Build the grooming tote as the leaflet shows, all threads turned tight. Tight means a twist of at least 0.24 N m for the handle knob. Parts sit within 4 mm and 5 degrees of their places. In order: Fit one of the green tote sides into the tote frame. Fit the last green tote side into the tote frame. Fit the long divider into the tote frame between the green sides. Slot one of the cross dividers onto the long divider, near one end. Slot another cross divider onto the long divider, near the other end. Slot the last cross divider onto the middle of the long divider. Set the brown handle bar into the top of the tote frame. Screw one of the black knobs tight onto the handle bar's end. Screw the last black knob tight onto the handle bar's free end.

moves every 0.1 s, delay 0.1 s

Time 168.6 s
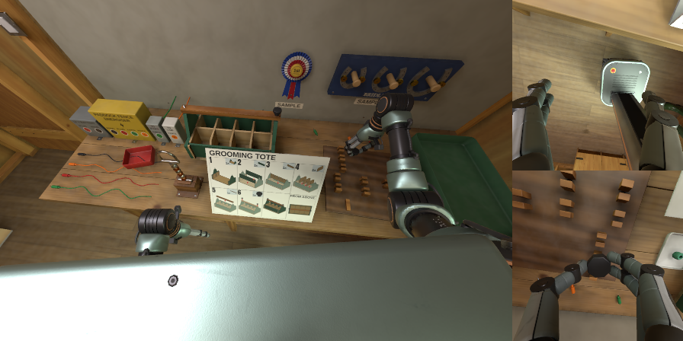C560 R598647366500600500402500483026t500478645i512521647m488523646e592606288 L432678279500600500600500507126t500575645i512426647m488426647e433621199

R459478533500476500500
R458476532500475500500
R458475530500475500500
R457474528501476500500
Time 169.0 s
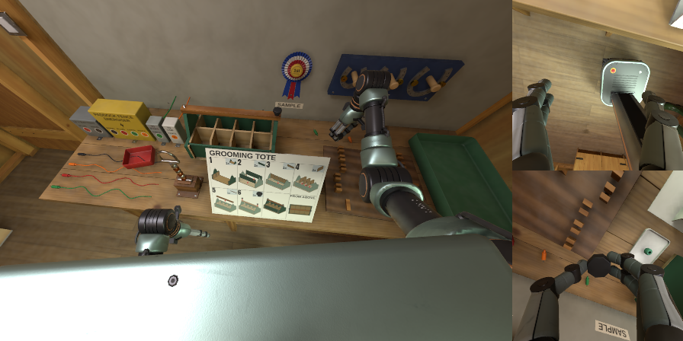C560 R581638379500600500413500450026t500478645i512521647m488523646e576600302 L432678279500600500600500507126t500575645i512426647m488426647e434621199

R456473526501476500500
R456473523500476500500
R453471521500476500500
R452472517501477500500
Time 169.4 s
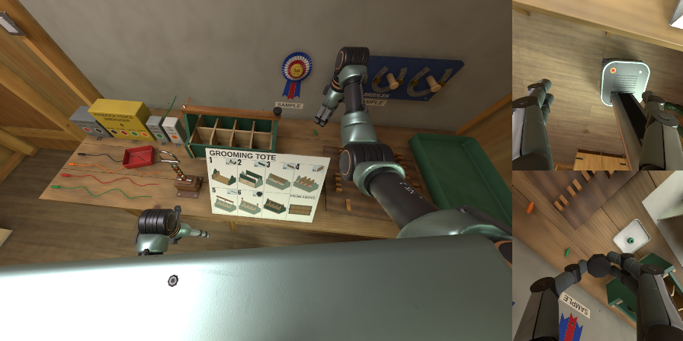C560 R563627389500600500435500424026t500478645i512521647m488523646e563589312 L432678279500600500600500507126t500575645i512426647m488426647e434621199

R451473514501477500500
R451475510500478500500
R448475507500478500500
R446478502500479500500
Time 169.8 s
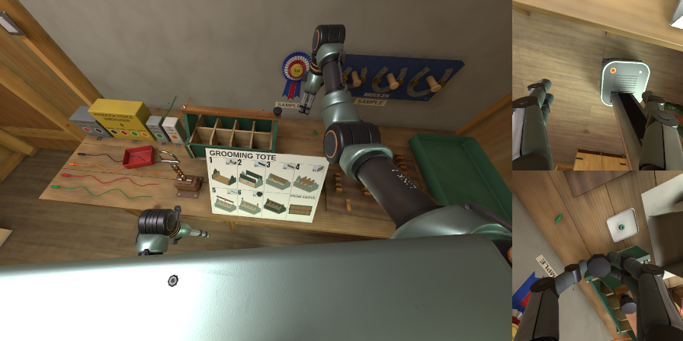C560 R543617394500600500463500407026t500478645i512521647m488523646e550579317 L432678279500600500600500507126t500575645i512426647m488426647e434621199

R445481498500480500500
R448485494500482501500
R453487492500484501500
R465492492500489500500
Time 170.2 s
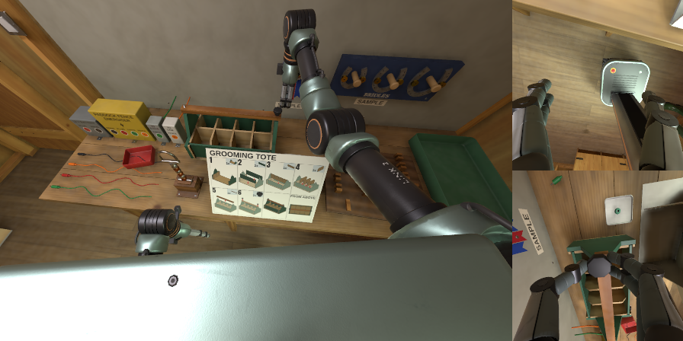C560 R519610392500600500491500400026t500478645i512521647m488523646e539572317 L432678279500600500600500507126t500575645i512426647m488426647e434621199

R477495494501493500500
R489497496501496500500
R495498497
hold
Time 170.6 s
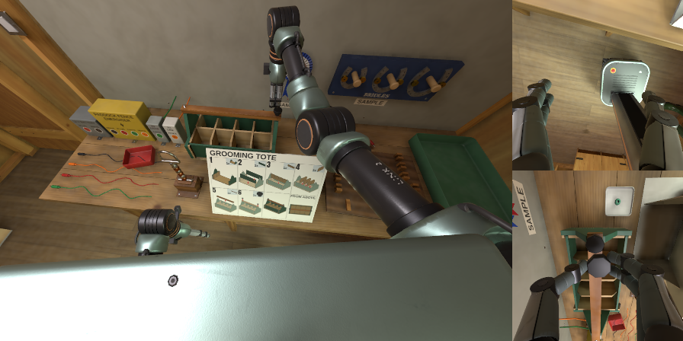C560 R514609391500600500496500400026t500478645i512521647m488523646e534571316 L432678279500600500600500507126t500575645i512426647m488426647e434621199

hold
R501499499
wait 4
R502499498
hold
R502499498
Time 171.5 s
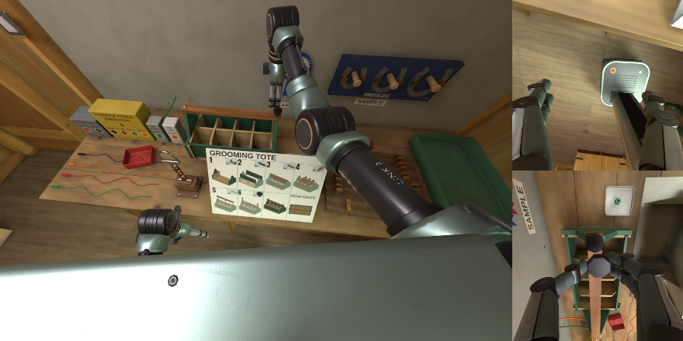C560 R514610391500600500496500400026t500478645i512521647m488523646e535572316 L432678279500600500600500507126t500575645i512426647m488426647e434621199

hold
hold
hold
B502502504
B508509516
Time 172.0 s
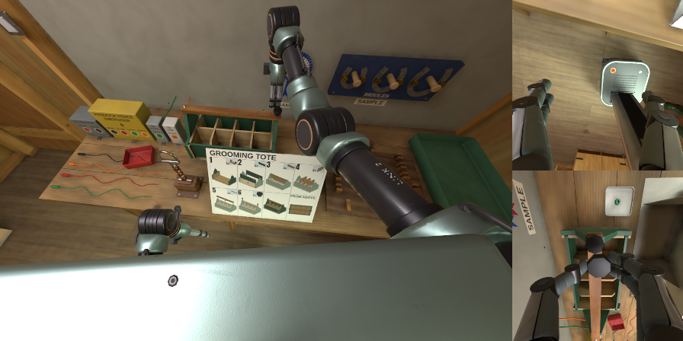C560 R515609391500600500496500400026t500478645i512521647m488523646e534572316 L432678279500600500600500507126t500575645i512426647m488426647e433621199

B516520534
B524531551
R492501503499500499500 B529538562
B532542569
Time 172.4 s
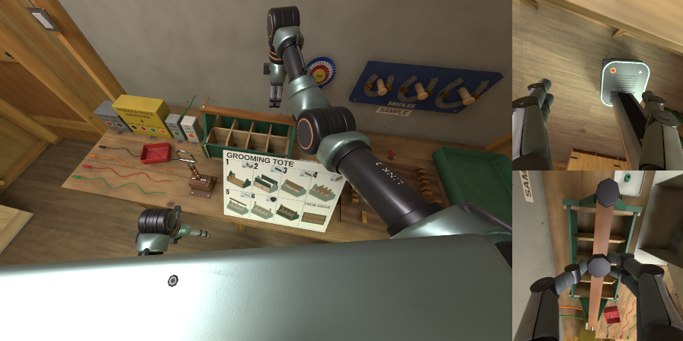C560 R514610392499600500496500400026t500478645i512521647m488523646e533571317 L431678279499600500600501507126t500575645i512426647m488426647e432621200

B532542570
B529538565
B524532554
R504497494 B517522538
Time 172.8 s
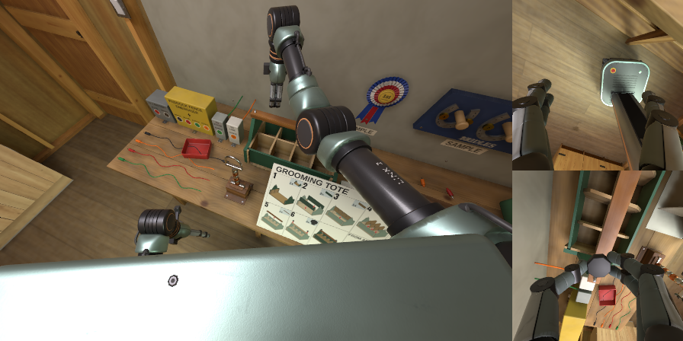C560 R515610390501600499496499400026t500478645i512521647m488523646e536571315 L433679278500600500600500507126t500575645i512426647m488426647e435621197

B509511520
hold
hold
hold
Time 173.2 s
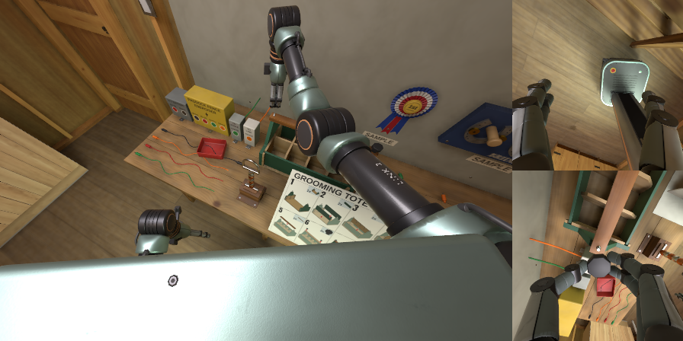C560 R515610391500600500496500400026t500478645i512521647m488523646e535572316 L433678278500600500600500507126t500575645i512426647m488426647e435621199

hold
hold
hold
hold
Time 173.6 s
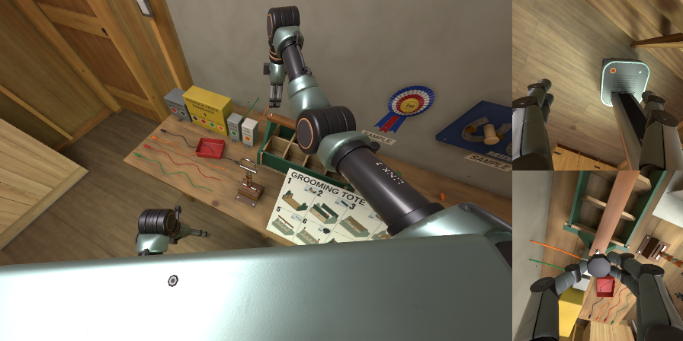C560 R515610391500600500496500400026t500478645i512521647m488523646e535571316 L432678279500600500600500507126t500575645i512426647m488426647e434621199

hold
hold
hold
R499506498
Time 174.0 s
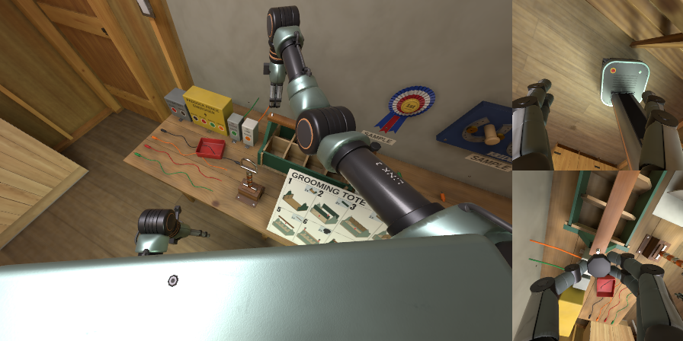C560 R515610391500600500496500400026t500478645i512521647m488523646e534571317 L432678279500600500600500507126t500575645i512426647m488426647e433621199

R497513499
R498515499
R500511498
R501507498
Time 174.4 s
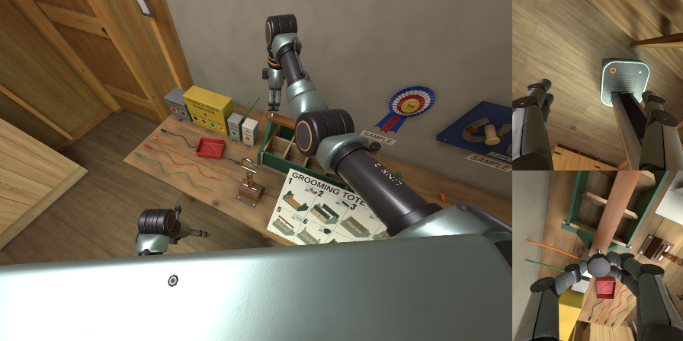C560 R514615391500600500496500400026t500478645i512521647m488523646e535573316 L432678279500600500600500507126t500575645i512426647m488426647e434621199

R501503498
hold
Rt500514495m500487496
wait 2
R502503499
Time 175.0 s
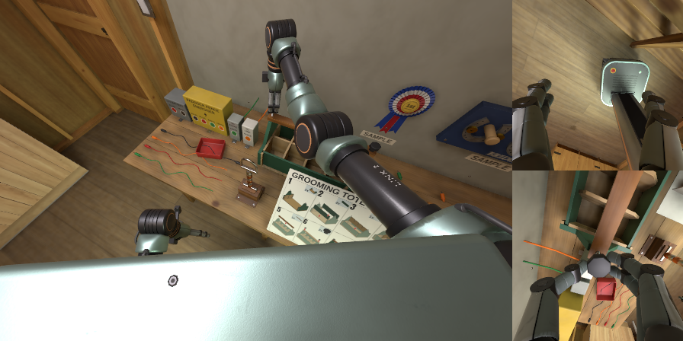C560 R514616391500600500496500400026t500478645i512521647m488523646e535574316 L432678279500600500600500507126t500575645i512426647m488426647e434621199

R503506500
R502508499
R501507499
R500506498
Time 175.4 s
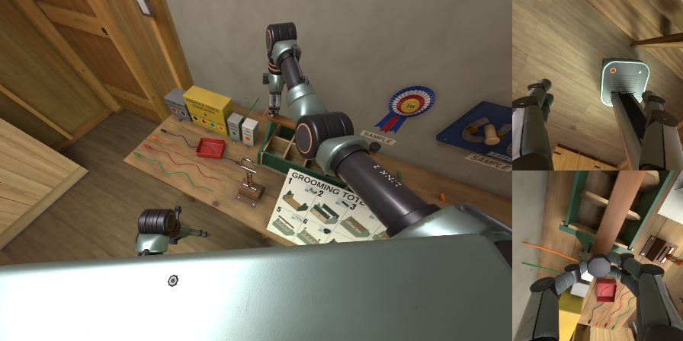C560 R514619391500600500496500400026t500478645i512521647m488523646e535575315 L432678279500600500600500507126t500575645i512426647m488426647e434621199

R501505498
R501503499
hold
hold
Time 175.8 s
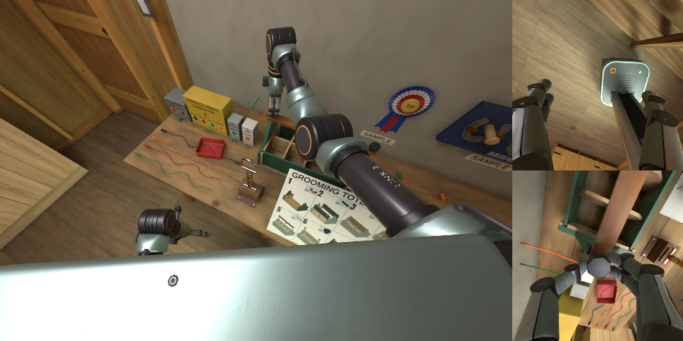C560 R514620392500600500496500400026t500478645i512521646m488523646e535575316 L432678279500600500600500507126t500575645i512426647m488426647e434621199

hold
R501502498500509500500t500515495
R501501498500521500500t500516494i500487496m500486495
R501502498500538500500
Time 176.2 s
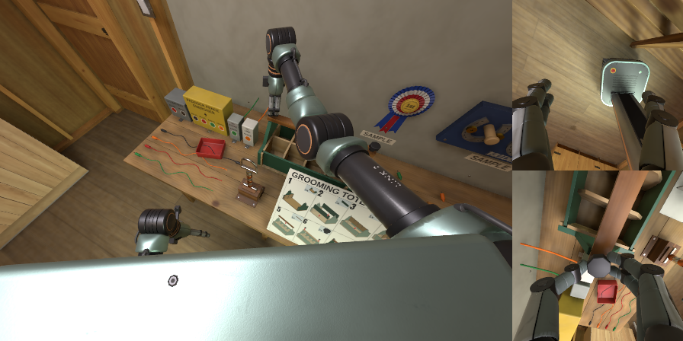C560 R514620391500600500488500401026t500478645i512521646m488523646e535575316 L432678279500600500600500507126t500575645i512426647m488426647e434621200

R501502497500550500500
R500501497500557500500
R500501497499558500500
R500501497499558500500
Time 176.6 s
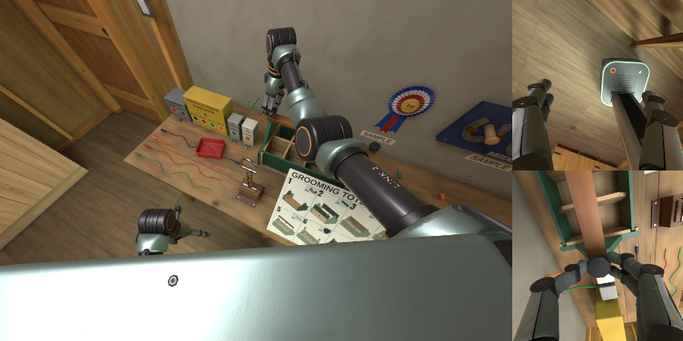C560 R515620391500600500427500431026t500478645i512521646m488522646e535576315 L432678279500600500600500507126t500575645i512426647m488426647e434621199

R499501497500559500500
R499501497500558500500
R499501497500558500500
R499501498500558500500
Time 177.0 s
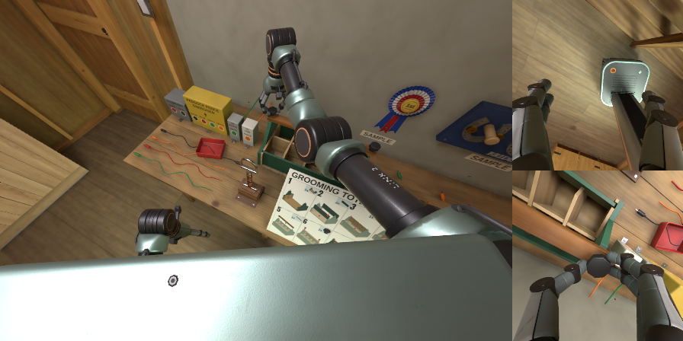C560 R514621391500600500401500517026t500478645i512521646m488522646e535576315 L432678279500600500600500507126t500575645i512426647m488426647e434621199

R498501498500559500500
R498501498500559500500
R498501498500559500500
R498501499500558500500
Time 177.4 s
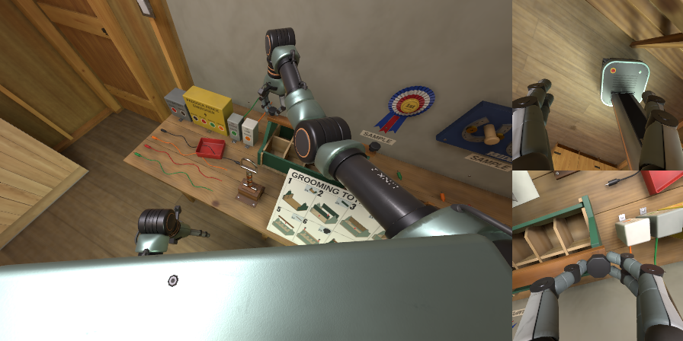C560 R514621391500600500436500577026t500478645i512521646m488522646e534576315 L432678279500600500600500507126t500575645i512426647m488426647e434621199

R498501499500559500500
R498501499500558500500
R498501500500557500500
R499501500500559500500
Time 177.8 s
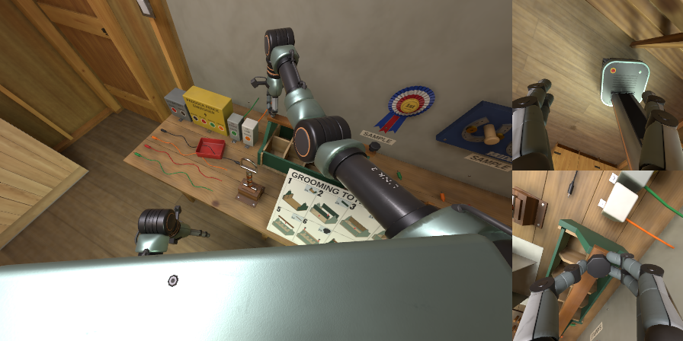C560 R513621391500600500513500599026t500478645i512521646m488522646e534575315 L432678279500600500600500507126t500575645i512426647m488426647e434621199

R499501500500559500500
R499501500500558500500
R499501500500558500500
R500501500500559500500
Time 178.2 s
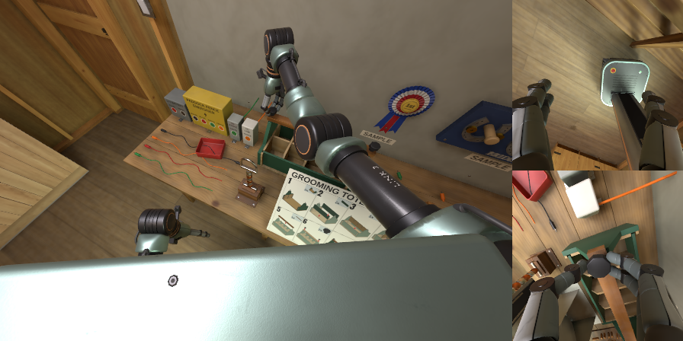C560 R513621391500600500587500549026t500478645i512521646m488522646e534574316 L432678279500600500600500507126t500575645i512426647m488426647e434621200

R500500500501558500500
R500500500501559500500
R501501500500558500500
R501500500500558500500
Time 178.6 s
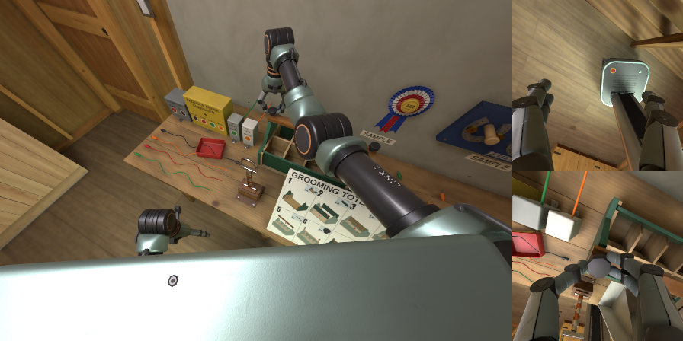C560 R514621392500600500598500481026t500478645i512521646m488523646e534574316 L432678279500600500600500507126t500575645i512426647m488426647e434621200

R501500500500557500500
R501500499500549500500
R501500499500538500500
R501500499500522500500
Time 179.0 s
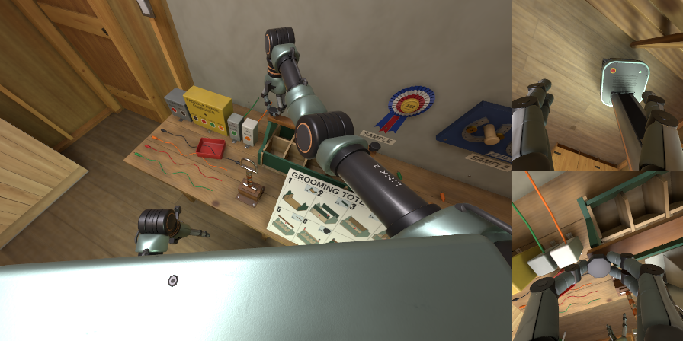C560 R514621392500600499555499416026t500478645i512521646m488522646e535574316 L432678279500600500600500507126t500575645i512426647m488426647e434621199

hold
R500500499
hold
Rt500512496i500490497m500490497
R500500499500498500500t500504499i500497499m500496499
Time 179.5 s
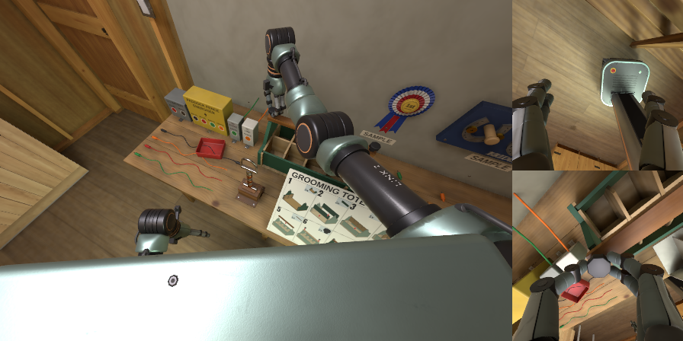C560 R514621392500600499548499412026t500478645i512521646m488523646e535574316 L432678279500600500600500507126t500575645i512426647m488426647e434621199

R500500499500494500500t500499500i500501500m500501500
R500500499500485500500t500498500i500502500m500502500
R500500498500474500500t500497500i500503500m500503500
R500500498500460501500t500496500i500503500m500504500
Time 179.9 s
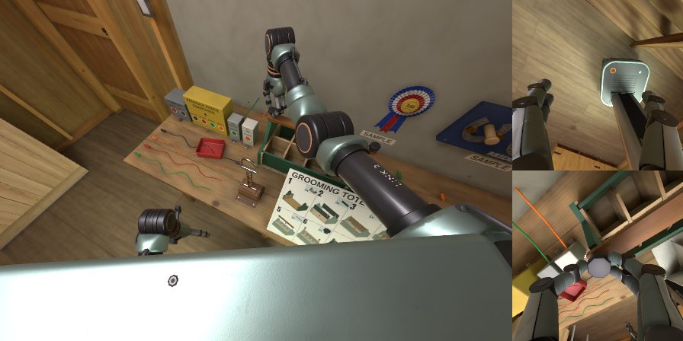C560 R514621392500600499560499420031t500476645i512524647m488525646e535574316 L432678279500600500600500507126t500575645i512426647m488426647e434621199

R500499498500449501500t500495500i500505500m500505500
R500499498500444500500i500504500m500502500
R500499497501443500500
R500499497501443500500i500501500
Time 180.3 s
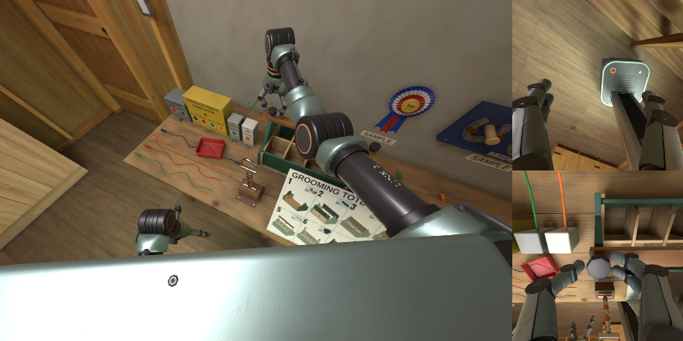C560 R514621391500600500599500489040t500471645i512528647m488529646e534575315 L432678279500600500600500507126t500575645i512426647m488426647e434621199

R500499497500442500500
R500498497500442500500
R501498498500442500500
R501499498500442500500
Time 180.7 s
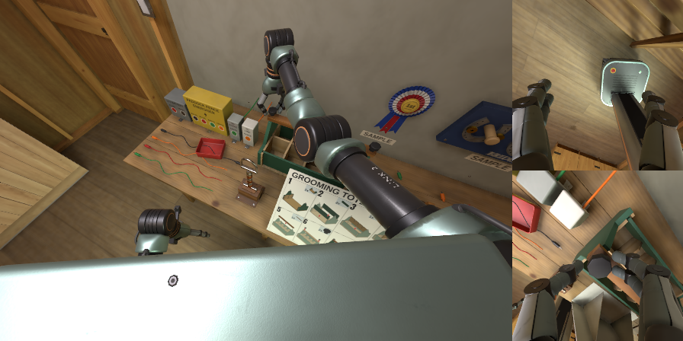C560 R513621391500600500577500564040t500471645i512529647m488528646e534576315 L432678279500600500600500507126t500575645i512426647m488426647e434621199

R501499498500442500500
R502499498500443500500
R502499498500442500500
R502499498500442500500
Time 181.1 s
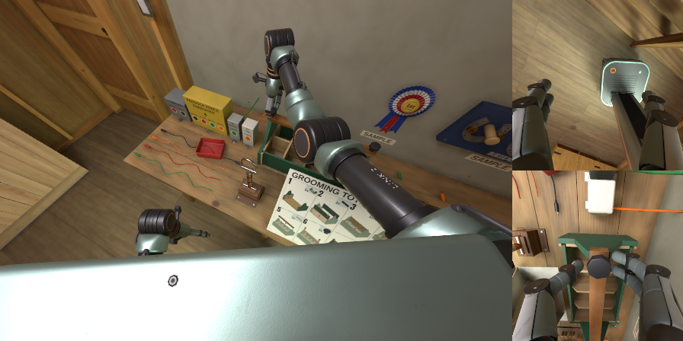C560 R514621390500600500515500599040t500471645i512529647m488528646e534577314 L432678279500600500600500507126t500575645i512426647m488426647e434621199

R502499498499442500500
R502499498499442500500
R501498499500443500500
R501499499500442501500
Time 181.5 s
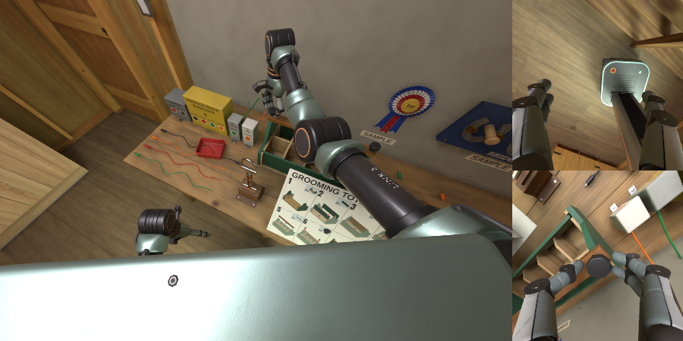C560 R514621390500600500430500572040t500471645i512529647m488528646e535576315 L432678279500600500600500507126t500575645i512426647m488426647e434621199

R501499499500444501500
R502499499500444500500
R501498499500442500500
R500498500500442500500
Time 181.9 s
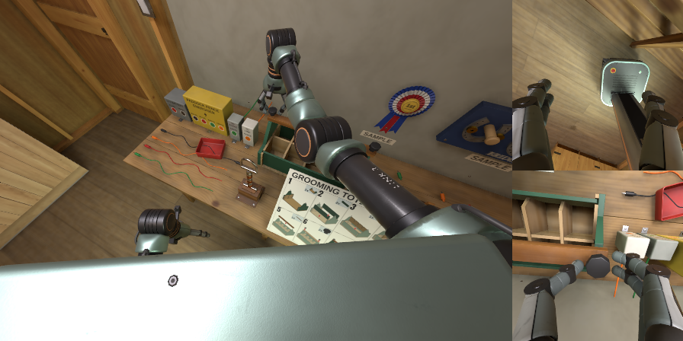C560 R514621391500600500400500509040t500471645i512529647m488528646e535576315 L432678279500600500600500507126t500575645i512426647m488426647e434621199

R500499500500443500500
R501499499500442500500
R501499499500443501500
R500499499500442501500
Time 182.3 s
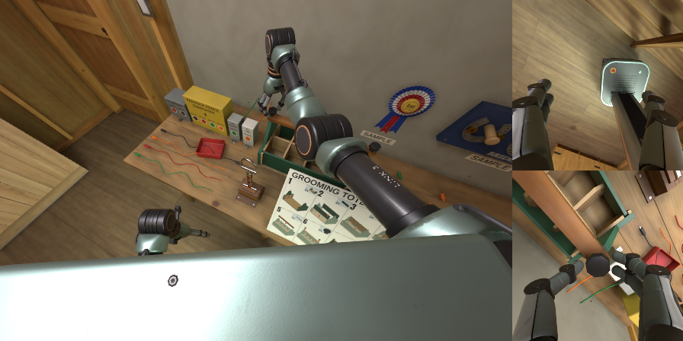C560 R514621391500600499425500434040t500471645i512529647m488528646e535575315 L432678279500600500600500507126t500575645i512426647m488426647e434621199

R500499499500445500500
R500499499501453500500
R500499499501461500500
R500499498500478500500
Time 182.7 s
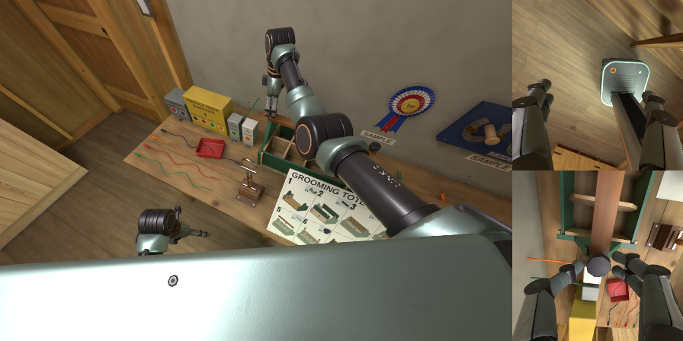C560 R514621391500600500488500401040t500471645i512529647m488528646e535575315 L432678279500600500600500507126t500575645i512426647m488426647e434621199

hold
R501499498500499500500
hold
hold
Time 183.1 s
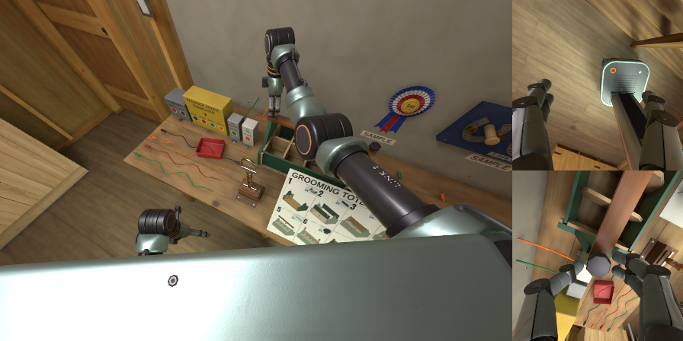C560 R514621391500600500501500400040t500471645i512529647m488528646e535575315 L432678279500600500600500507126t500575645i512426647m488426647e434621199

R500499499500502500500t500504500i500496500m500497500
R500499499500505500500i500495500m500496500
R501498499500506500500t500505500i500495500
R501498498500508500500t500504500i500495500m500496500
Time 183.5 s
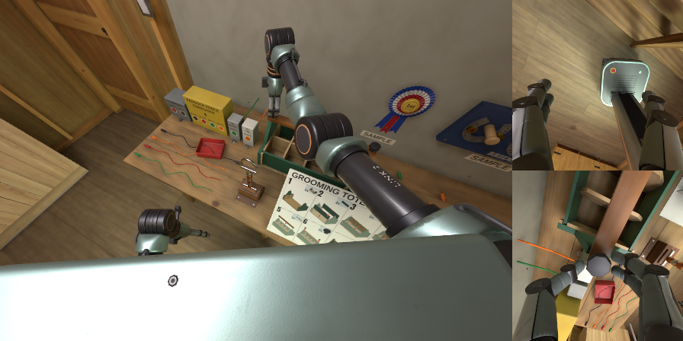C560 R514621391500600499496499400033t500475645i512525647m488525646e535574315 L432678279500600500600500507126t500575645i512426647m488426647e434621199

R501499498500515500500t500504500i500495500m500496500
R501499498500526500500t500499500i500499500
R501499498500539500500t500499500m500496501
R501499498501550500500t500501499i500498499m500501500
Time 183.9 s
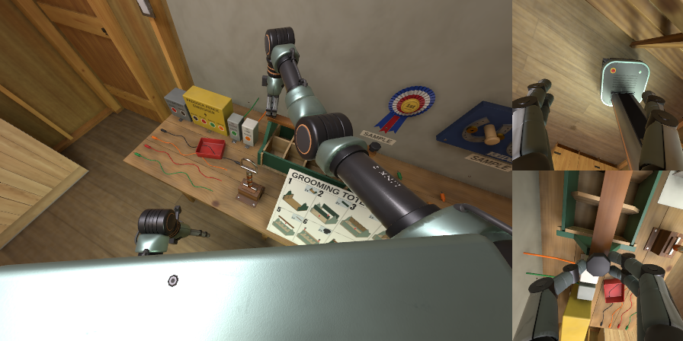C560 R514621391500600499461499408031t500475646i512523647m488522646e535574315 L432678279500600500600500507126t500575645i512426647m488426647e434621199

R501499498501555500500t500509498i500493498m500497499
R501500498500556500500t500515496i500489497m500492497
R501499498500558500500t500519494i500486496m500488496
R501499497500558500500
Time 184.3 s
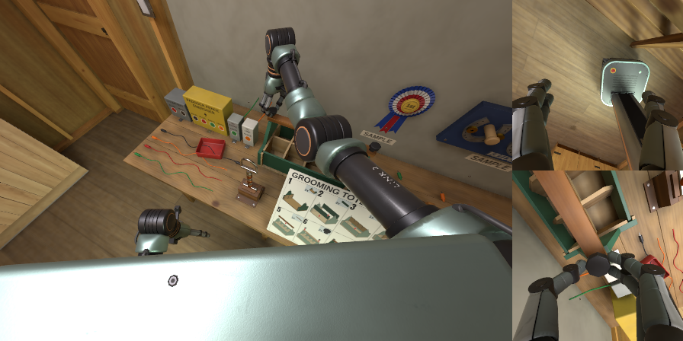C560 R514621391500600500412500453027t500477645i512522646m488521646e535575315 L432678279500600500600500507126t500575645i512426647m488426647e434621199

R500499497500558500500i500485496m500488497
R500499497500557500500
R500499497500556500500
R499499497500557500500m500489496
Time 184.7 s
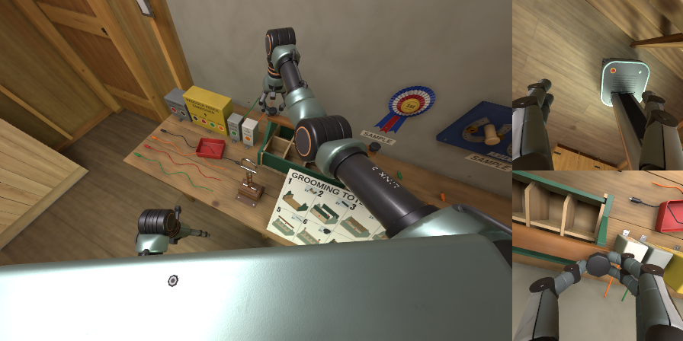C560 R514621391500600500405500532026t500477645i512521647m488521646e535576315 L432678279500600500600500507126t500575645i512426647m488426647e434621199

R499499497500557500500
R499499497500556500500
R498499497500557500500
R498499498500557500500
